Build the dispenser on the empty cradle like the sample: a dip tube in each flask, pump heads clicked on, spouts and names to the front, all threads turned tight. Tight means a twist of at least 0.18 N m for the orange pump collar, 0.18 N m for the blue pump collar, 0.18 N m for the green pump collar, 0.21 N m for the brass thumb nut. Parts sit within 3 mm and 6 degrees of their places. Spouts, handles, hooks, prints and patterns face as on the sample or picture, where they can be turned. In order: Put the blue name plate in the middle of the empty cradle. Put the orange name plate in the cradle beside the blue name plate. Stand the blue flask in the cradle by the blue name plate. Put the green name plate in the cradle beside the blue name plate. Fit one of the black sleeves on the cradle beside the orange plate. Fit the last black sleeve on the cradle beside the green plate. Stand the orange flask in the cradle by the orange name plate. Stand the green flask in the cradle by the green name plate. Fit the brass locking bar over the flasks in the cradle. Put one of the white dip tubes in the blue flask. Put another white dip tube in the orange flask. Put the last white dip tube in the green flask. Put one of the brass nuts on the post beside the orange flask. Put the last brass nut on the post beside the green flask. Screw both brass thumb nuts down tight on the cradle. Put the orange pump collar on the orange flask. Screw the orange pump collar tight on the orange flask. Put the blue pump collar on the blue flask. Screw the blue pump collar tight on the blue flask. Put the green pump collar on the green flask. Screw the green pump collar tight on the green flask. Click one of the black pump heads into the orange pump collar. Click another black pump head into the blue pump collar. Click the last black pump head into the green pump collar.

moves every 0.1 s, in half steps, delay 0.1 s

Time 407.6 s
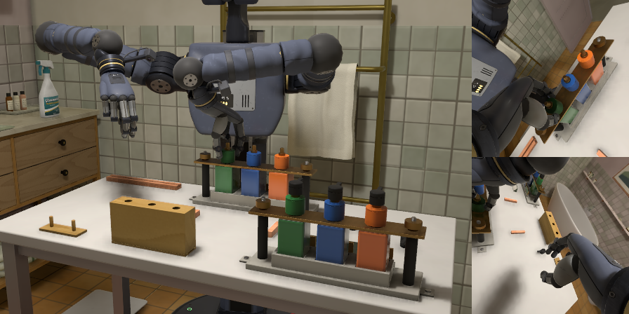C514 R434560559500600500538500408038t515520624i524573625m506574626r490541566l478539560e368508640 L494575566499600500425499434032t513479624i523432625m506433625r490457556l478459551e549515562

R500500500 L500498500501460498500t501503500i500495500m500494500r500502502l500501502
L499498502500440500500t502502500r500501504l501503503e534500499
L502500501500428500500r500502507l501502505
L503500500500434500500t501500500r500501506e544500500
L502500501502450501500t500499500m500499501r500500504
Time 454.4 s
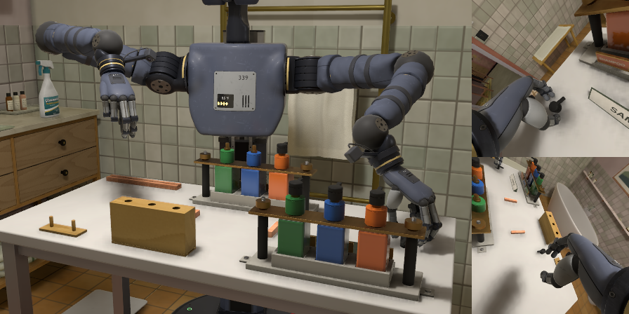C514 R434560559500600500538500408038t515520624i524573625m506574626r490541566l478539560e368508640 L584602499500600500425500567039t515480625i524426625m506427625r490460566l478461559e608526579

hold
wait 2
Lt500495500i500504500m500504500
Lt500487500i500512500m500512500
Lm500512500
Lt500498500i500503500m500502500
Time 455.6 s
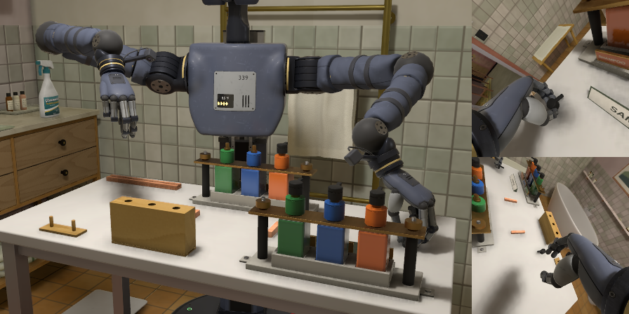C514 R434560559500600500538500408038t515520624i524573625m506574626r490541566l478539560e368508640 L584603499500600500426500567015t515466624i524435625m506437625r490460564l479461557e608526579

L500484500r500500497l501499498
L499466502500502500500r500500497l500499498
L488444511500514500500m499517492r500500497l500500498
L475428521500530500500t503469486i498520493m499516493l500500498
L461424532500546500500t503471487i498519493m499515493r500499497l500500498
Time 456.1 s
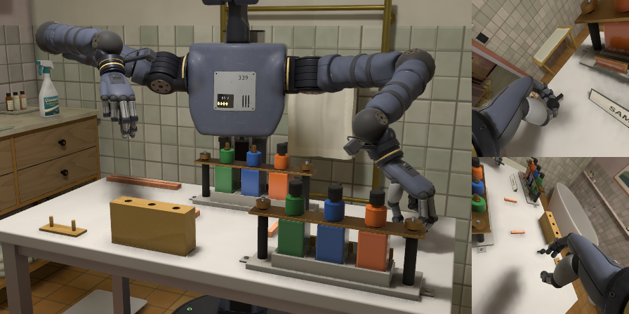C514 R434560559500600500538500408038t515520624i524573625m506574626r490541566l478539560e368508640 L583596499500600500429500570015t515466624i523435625m506437625r491460560l479460554e610524581

L449426544501558498500t503472487l500499498e539472547
L442436549501566498500t503473488i497517494m500514494
L440444549502570501500t503474489m501513494r499499499l500499499
L441450547502570501500i497516494l500499499
L441456547502570501500t503475489r499499499
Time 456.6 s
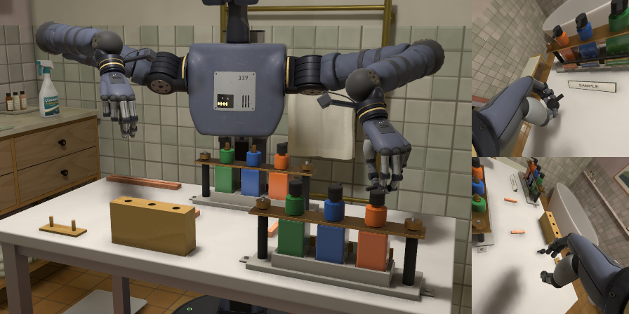C514 R434560559500600500538500408038t515520624i524573625m506574626r490541566l478539560e368508640 L570578511501600500476501597015t515467624i524436625m505438625r491459557l479459552e620519593

L440460549502570501500m499512495r500498499e517494527
L440462549502570501500
L440466549502570501500t503472488m499513494
L441468547502570501500t503470487i497517494m500514494
L439470546502570501500t504469486i497518493m500515493
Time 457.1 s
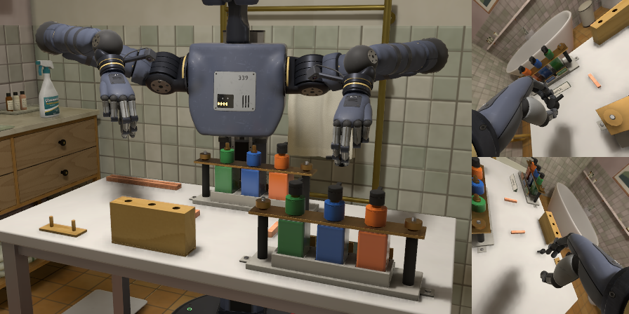C514 R434560559500600500538500408038t515520624i524573625m506574626r490541566l478539560e368508640 L553566524501600500540500592015t515467624i524436625m506438625r490457556l478458551e624518599

L438474548502570501500
L437476549502570501500e487488484
L440478549502570501500
L440480549503570500500
L440484549503570500500
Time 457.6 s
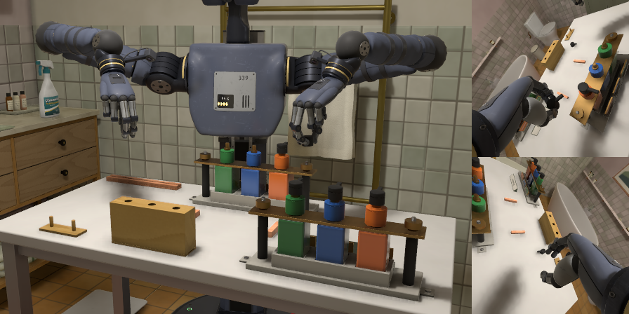C514 R434560559500600500538500408038t515520624i524573625m506574626r490541566l478539560e368508640 L537559537500600499588500547015t515467624i523436625m506438625r490457556l478458551e621516596

L438488548502570501500
L439490546502570501500e457492455
L440494549500570500500
L441500547500568500500
L446514544502564501500t503470487
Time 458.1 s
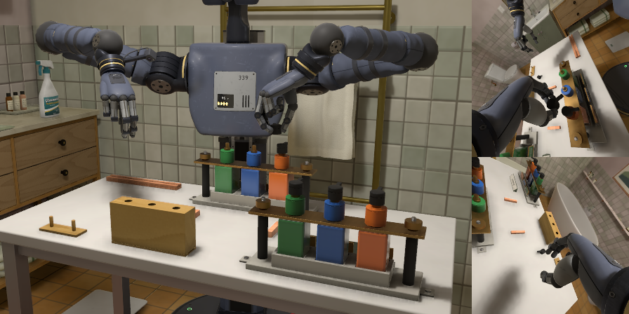C514 R434559559500600500538500408038t515520624i524573625m506574626r490541566l478539560e368508640 L520556550500600499599499483015t515467624i523436625m506438625r490457556l478458551e610515584

L454522537502554501500
L471528523500534500500e465506474
L487526510500516500500
L496516505500506500500
L500506503
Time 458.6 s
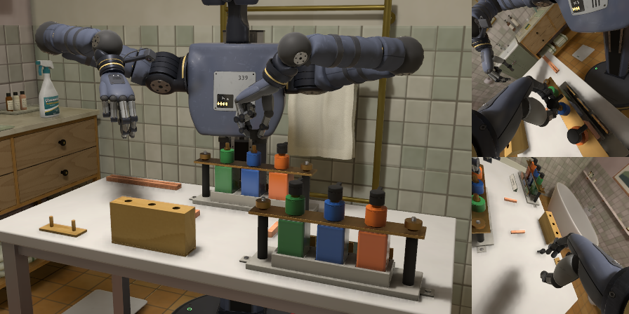C514 R434560559500600500538500408038t515520624i524573625m506574626r490541566l478539560e368508640 L510561559500600500583500445015t514467624i523436625m506438625r490457556l478458551e600517575

hold
hold
L498502499500492500500
L500508497500486500500
L500512497500486500500
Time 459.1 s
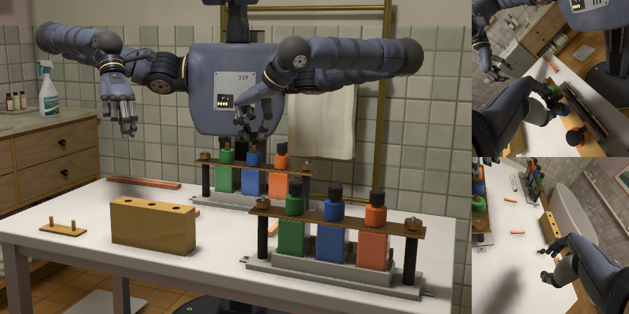C514 R434560559500600500538500408038t515520624i524573625m506574626r490541566l478539560e368508640 L510562559500600500585500447015t514467624i523436625m506438625r490457556l478458551e600518575

L500514497500488500500
L501516498
L500514500
L500508500
hold
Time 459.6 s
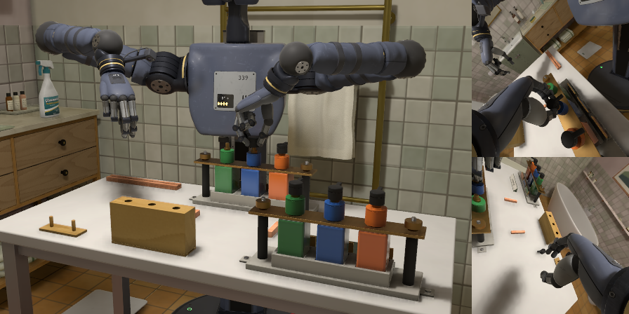C514 R434560559500600500538500408038t515520624i524573625m506574626r490541566l478539560e368508640 L510566558500600500588500453015t514467624i523436625m506438625r490457556l478458551e601519575

L500506500
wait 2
L500506500502500501500
L500508500
L501514498502500504500
L501518498503500505500
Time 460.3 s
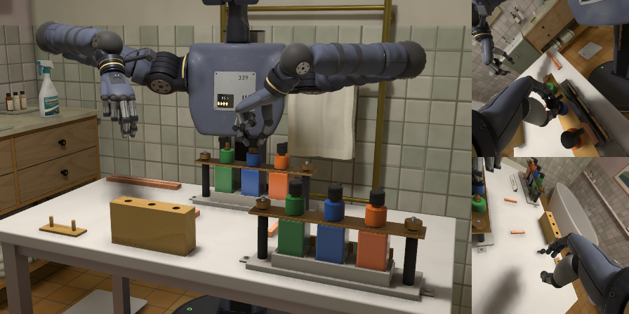C514 R434560559500600500538500408038t515520624i524573625m506574626r490541566l478539560e368508640 L509566558499600500589501454015t514467624i523437625m506438624r490457556l478458551e602519575

L501520498503500505500
L500522500503502505500
L500524500505502504500t505469486i498517494m499515493
L501526498503500503500t506467484
L503526500503500503500t506465483
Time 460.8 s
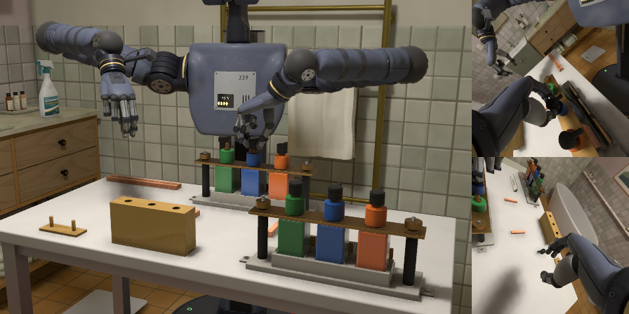C514 R434559559500600499538499408038t515520624i524573625m506574626r490541566l478539560e368508640 L509567558493600503588507454014t513467623i523437624m506439624r490457556l478458551e603522576

L502526501m499515493
hold
Lt507465483i498517494
hold
hold
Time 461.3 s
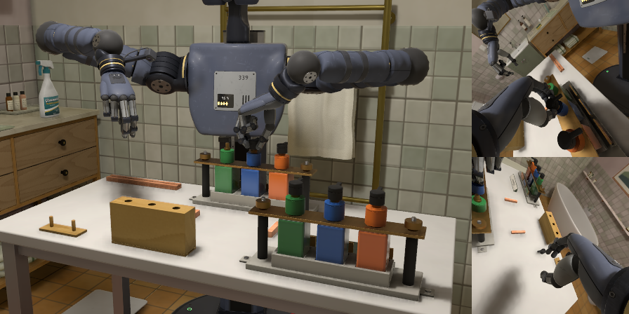C514 R434559559500600499538500408038t515520624i524573625m506574626r490541566l478539560e368508640 L509568558492600503588509454014t512467623i524437624m506439623r490457556l478458551e604524576

L502516501501502496500t507467484m499514494
L500508500499502494500
L499502502498502493500t507468485i496516495e494486498
L499496502498500493500
Lt506469486i497515495m499513494
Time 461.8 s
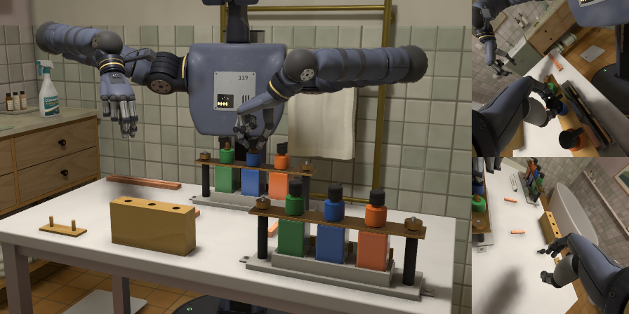C514 R434560559500600500538500407038t515520624i524573625m506574626r490541566l478539560e368508640 L509567558495600502588505453014t513467623i524437625m506439624r490457556l478458551e603522576

L500498500t506470487
Lt505471488m499512495
Lt505472489i497514495m500512495
Lt504474489m500511495
hold
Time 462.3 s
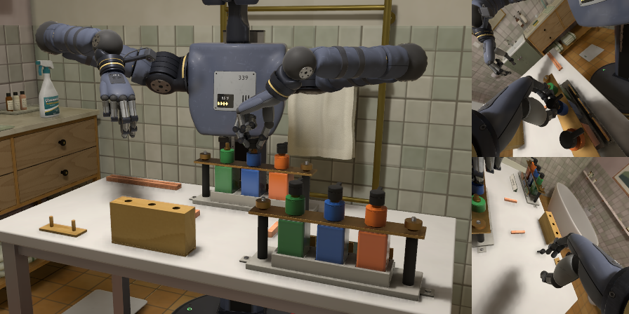C514 R434559559500600500538500408038t515520624i524573625m506574626r490541566l478539560e368508640 L509567558496600502588504454014t513467624i524436625m506439624r490457556l478458551e602521576

L500498500t504475490i498513496m500511496
hold
hold
hold
Lt503476491m499511495
Lt503477491
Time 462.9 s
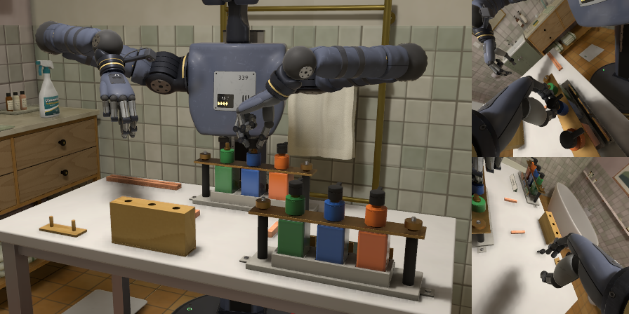C514 R434560559500600500538500408038t515520624i524573625m506574626r490541566l478539560e368508640 L509567558496600502588504454015t513467624i523436625m507438625r490457556l478458551e602521576

hold
L500498500
hold
Lt503475490
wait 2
Lt501487496i499507498m500506498
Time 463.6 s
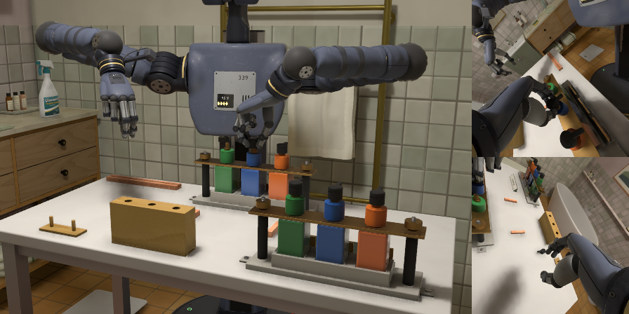C514 R434560559500600500538500408038t515520624i524573625m506574626r490541566l478539560e368508640 L509566558496600502588504454015t512467624i523436625m506438624r490457556l478458551e602521576

Lt501500500i500501500m500501500
Lt500502500i500498500m500499500
L502498501t500502500i500497500m500497500
Lt500503500i500496500m500496500
Lt501508500i500492500m500491500r500501502l500501501
L500500500t501509500i500492500m500490500r500503503l501503503
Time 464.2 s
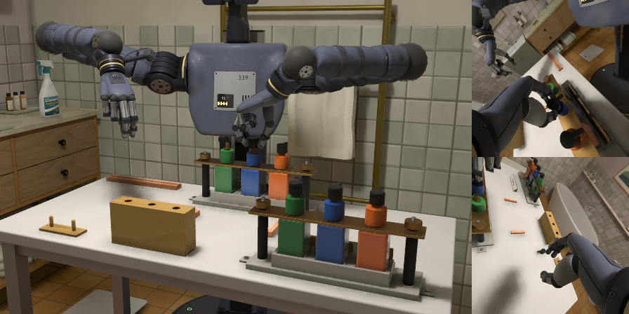C514 R434560559500600500538500408038t515520624i524573625m506574626r490541566l478539560e368508640 L510566558496600502588504453022t513471624i524432626m506435625r490457556l478458551e603521576

Lt502507500i500495500m500493500r500502506l500502505
Lr500501504
Li500501500r500500503l500500502
Lr500500502l500499503
Lr500500502
Lr500500502
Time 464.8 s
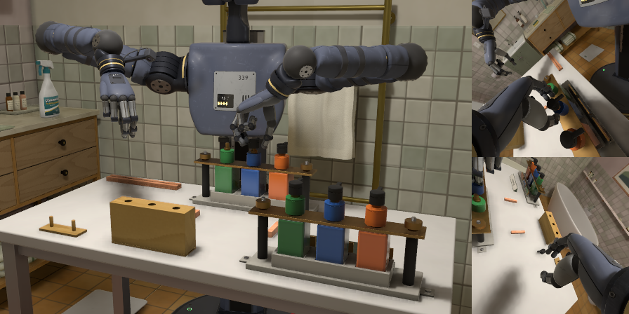C514 R434560559500600500538500408038t515520624i524573625m506574626r490541566l478539560e368508640 L510566558496600502588504454038t515479624i524427626m506426625r490459562l478461556e602521576

Lr500500502l501500501
Lr500500502
L500494500r500500502l500501501
L499484502l500501501
L499470502498500496500
L497456503497500495500
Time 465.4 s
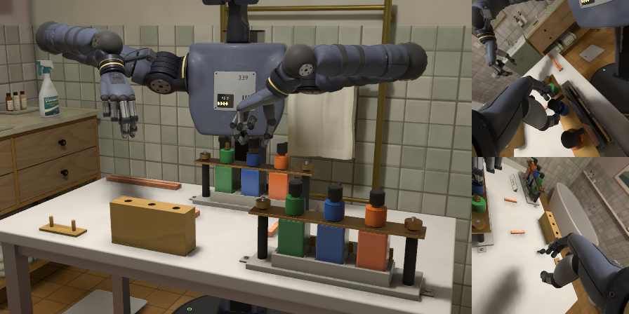C514 R434560559500600500538500408038t515520624i524573625m506574626r490541566l478539560e368508640 L509565558496600502588504454038t515479624i524427626m506426625r490460566l478461559e602520576

L497456503
L497466503498500496500e493476502
L499480502e496482502
L500490500e499492502
hold
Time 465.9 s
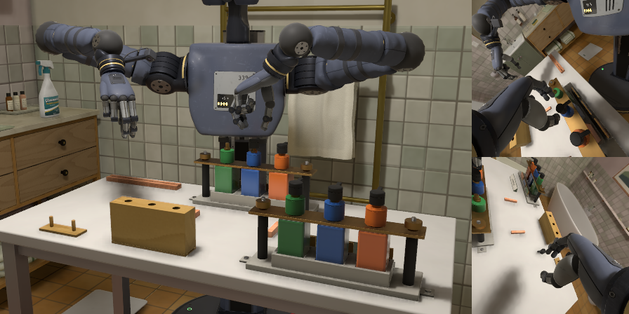C514 R434560559500600500538500408038t515520624i524573625m506574626r490541566l478539560e368508640 L509555559500600500589500454038t515479624i524427626m506426625r490460566l478461559e600514576

hold
hold
Lt505499501i501496500m500500501
Lt529485498i502477499m500489502r500501507l500500501
Lt549464486i503454491m500466503r498493532l500501513
Lt548444469i502445480m499436488r494453553l493478540
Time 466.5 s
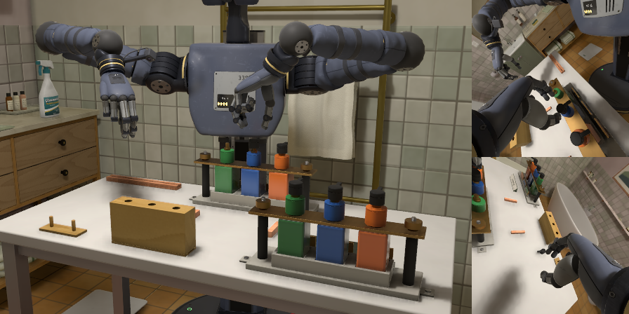C514 R434560559500600500538500408038t515520624i524573625m506574626r490541566l478539560e368508640 L509555558500600500589500454039t522477625i524421626m506424626r490460567l478461559e600514576

Lt522436456i501454474m498435477r491408534l483435538
Lt495448461i500475481m498459479r491408505l479421515
Lt486470477i500489490r499442483l486437488
Li500495495m500493493l495472483
Lt494495497r502490491l501490491
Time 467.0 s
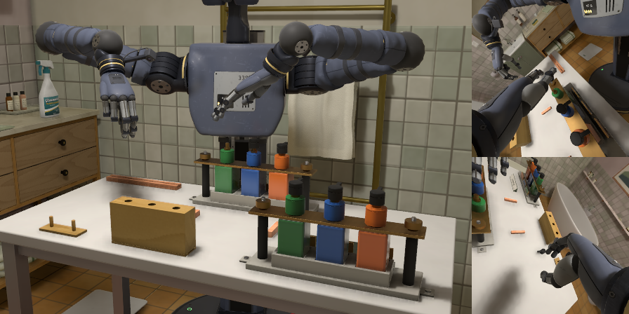C514 R434560559500600500538500408038t515520624i524573625m506574626r490541566l478539560e368508640 L509555559500600500589500454030t562401577i527360600m504352607r481365607l459387595e600514576

L500502500500492500500i500498498r500493493
L499506502497476500500t497499500l501498498
L497512500494456501500l500500499
L494518501494438501500e532478531
L494520501493430502500
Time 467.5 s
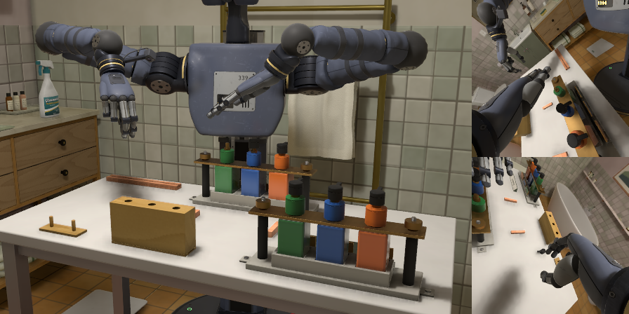C514 R434560559500600500538500408038t515520624i524573625m506574626r490541566l478539560e368508640 L509557558500600498595499470029t555396574i527357597m505347602r482355598l460377585e604514578

L493518502490428502500
L493518502491428505500
L493518502492430506500
L494518501493432505500
L494520501492432506500e476488485
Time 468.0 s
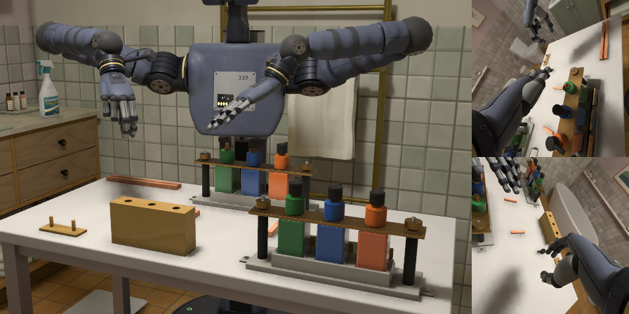C514 R434560559500600500538500408038t515520624i524573625m506574626r490541566l478539560e368508640 L507562558501600491593502536030t555397575i527357597m505347602r482355597l460377585e608504586

L493520499491430508500e464498471
L491518498490428510500
L491518498491426511500
L492520501491426511500
L493520499491428511500e400488458
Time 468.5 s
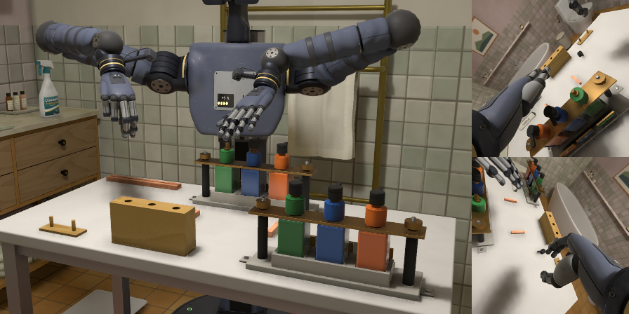C514 R434560559500600500538500408038t515520624i524573625m506574626r490541566l478539560e368508640 L506567558501599484551513585030t555397575i527357597m505347602r482355597l460377585e596501578

L493520499491430511500e397490462
L494526501491438511500e400492470
L497536500494456508500e420504478
L498544499496474505500e447520480
L500544500500488503500e470526483
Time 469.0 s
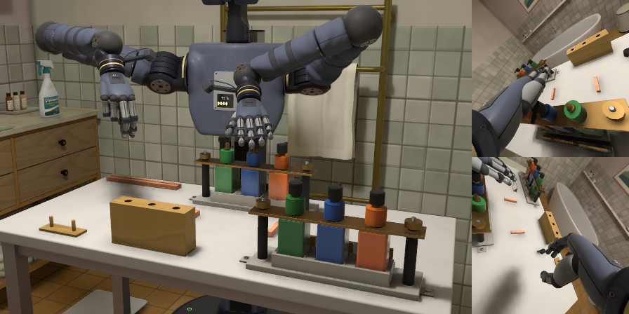C514 R434560559500600500538500408038t515520624i524573625m506574626r490541566l478539560e368508640 L504574558502597478495522597030t555397575i527357597m505347602r482355597l460377585e571500569

L500534500
L500518500
hold
hold
hold
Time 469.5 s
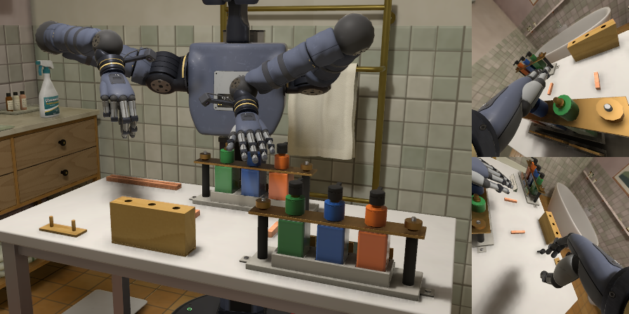C514 R434560559500600500538500408038t515520624i524573625m506574626r490541566l478539560e368508640 L504581558502597478490522597030t555397575i527357597m505347602r482355597l460377585e567504566

L501506498
L501512498
L500514500
L500512500
L502514501
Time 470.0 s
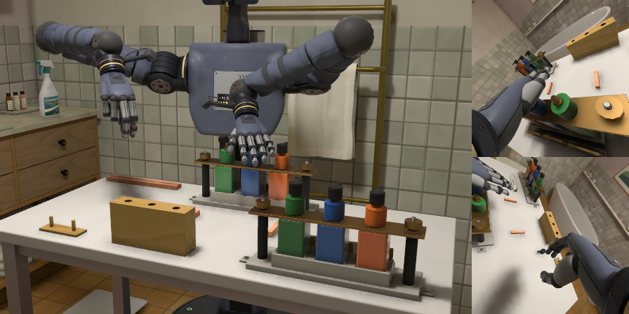C514 R434560559500600500538500408038t515520624i524573625m506574626r490541566l478539560e368508640 L504583558502597478490522597030t555397575i527357597m505347602r482355597l460377585e566506566

L502520501
L502524501
L502526501
L502526501
Lr501500500
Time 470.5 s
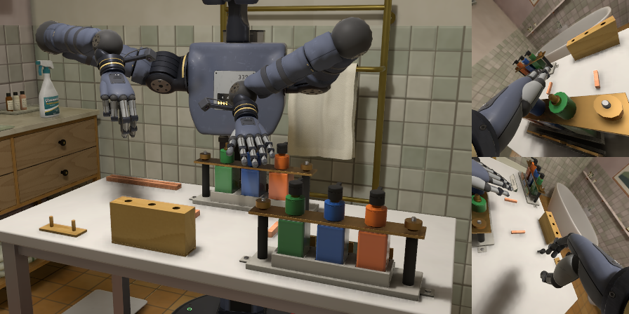C514 R434559560500600499538499408038t515520624i524573625m506574626r490541566l478539560e368508640 L504584558503597477490523597030t555397575i527357597m505347602r482355597l460377585e566507565

L502522501502500501500
hold
L500516503
L500502503
L502484501
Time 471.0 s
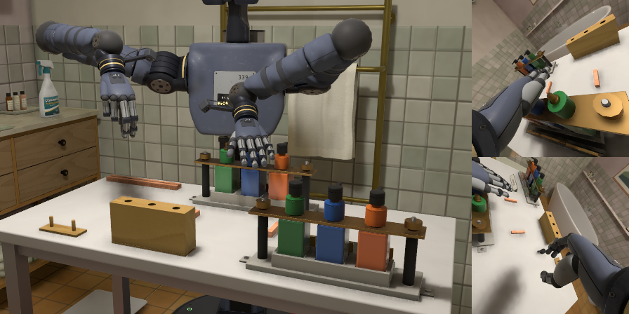C514 R434560559500600499538500408038t515520624i524573625m506574626r490541566l478539560e368508640 L504585558503597477490523597030t555397575i527357597m505347602r483355597l460377585e566507565

L500462500e510472513
L500442500r499500500e518460520
L502432501504500501500e531460522
L501428498512500502500e541462526
L501424496522500502500
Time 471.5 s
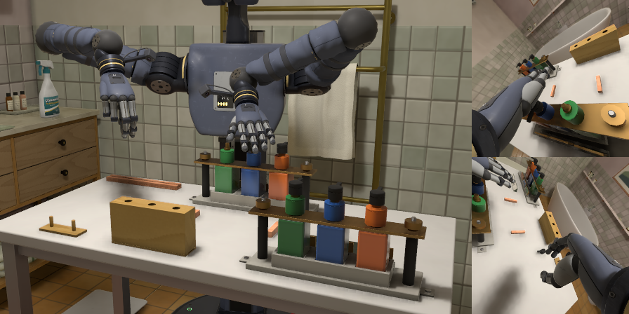C514 R434559559500600500538500408038t515520624i524573625m506574626r490541566l478539560e368508640 L504574558502598479490521597030t555397575i527357597m505347602r482355597l460377585e570500569

L501424496527500501500
L500438497523500503500
L498458499517500504500
L498478499
L501494498503500500500
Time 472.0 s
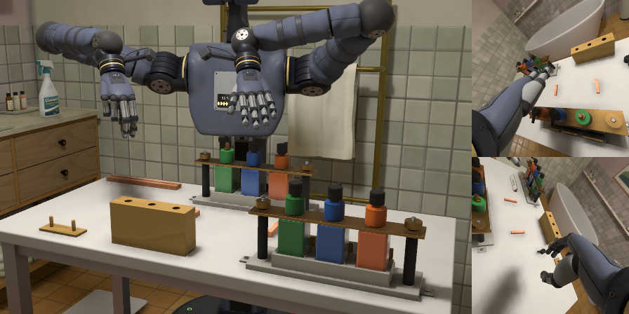C514 R434559559500600500538500408038t515520624i524573625m506574626r490541566l478539560e368508640 L504557558500600499489501599030t555397575i527357597m505347602r482355597l460377585e580494575

hold
hold
R502510491500498500500 L517502495500502500500
R502524481500496500500 L539502490500504500500
R505544463500490500500 L568504483500506500500e577518526
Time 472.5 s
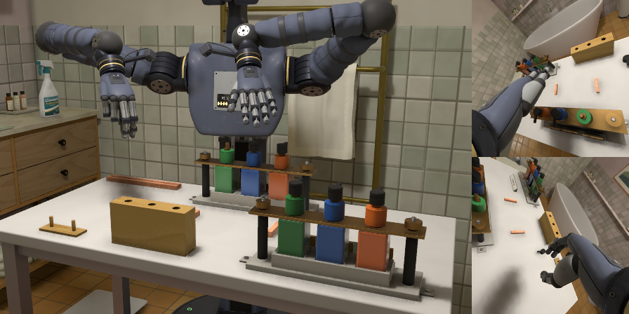C514 R434560558500600500539500408038t515520624i524573625m506574626r490541566l478539560e369508639 L505556557500600500490500599030t555397575i527357597m505347602r482355597l460377585e583495575

R507562447500486500500e509524448 L591506476500508500500e602528542
R508572439500482500500 L605504472500510500500e614542554
R508576437500482500500 L608504472500510500500e613552564
R506576435498482499500 L607506473500510500500e604556572
R505576437498482499500 L607506473500510500500e592560577
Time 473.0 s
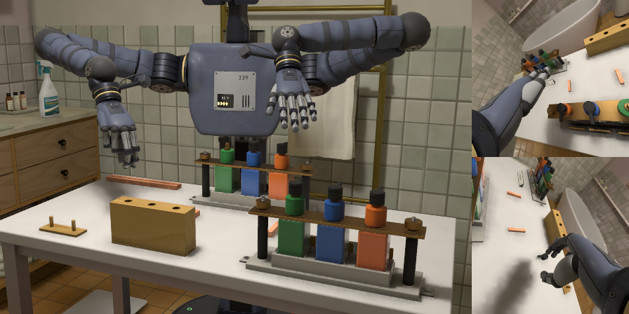C514 R435577545500600500551500414038t515520624i524573625m506574626r490541566l478539560e372513625 L529557551500600500498500600030t555397575i527357597m505347602r482355597l460377585e609504587

R504572438497482500500 L608504472498510499500e579560580
R506566443499484502500 L608504472498510499500
R504550457500490500500 L607506473500510500500
R503532474498494499500 L607506473500510500500
R500514490 L604504474500510500500
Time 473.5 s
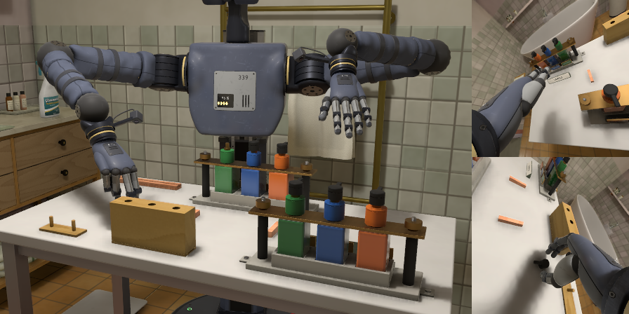C514 R437595529500600501563500422038t515520624i524573625m506574626r490541566l478539560e379522610 L558559543499600500507500600030t555397575i527357597m505347602r482355597l460377585e630521609

R500502497 L597504476498508499500
L575502481498506499500
L549502488
L523502493501502498500
hold
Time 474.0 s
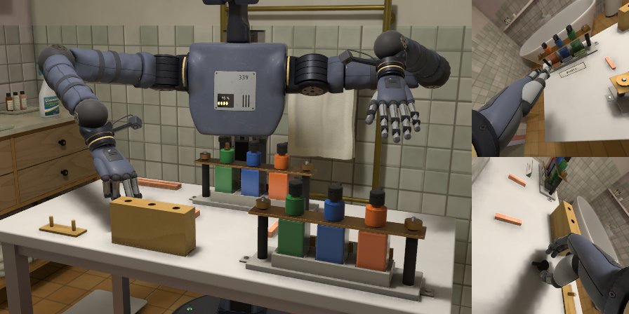C514 R437597528500600500564499423038t515520624i524573625m506574626r490541566l478539560e379524609 L581560538499600500514500599030t555397575i527357597m505347602r482355597l460377585e636530622

R499500502
hold
R500500500
R498506499
R497512497502500501500
